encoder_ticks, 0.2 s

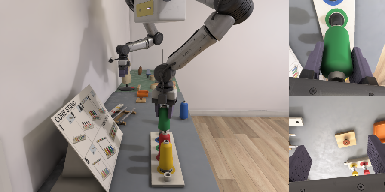R joints -48 24 -1 133 15 -82 51, 110 -300 211, 0 0 -100, -57 -82 0, 94. L joints 0 74 -59 111 41 -48 95, 218 429 174, 0 0 -100, -71 71 0, 42. Torso joints 674. Base. Camera 659 1133 497, -43 -86 -29, -89 45 -1
1497,2316,2035,3556,2215,1116,2629,94,2049,2889,1373,3310,2517,1506,3129,42,674,0,0,2048

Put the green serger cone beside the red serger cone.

1497,2316,2035,3556,2215,1116,2629,94,2050,2876,1372,3293,2515,1509,3122,39,674,0,0,2048
